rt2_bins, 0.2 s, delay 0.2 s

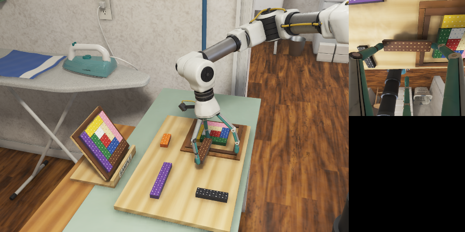R 420 -242 85, -18 4 -98, -66 -75 9, 144, tips 0 -79 199, 70 41 200, -65 37 201. Base. Camera 421 666 801, 12 -83 -54, -99 -12 -4

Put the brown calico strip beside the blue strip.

0 106 99 128 128 127 131 68 128 128 128 128 128 128 128 128 128 128 128 128
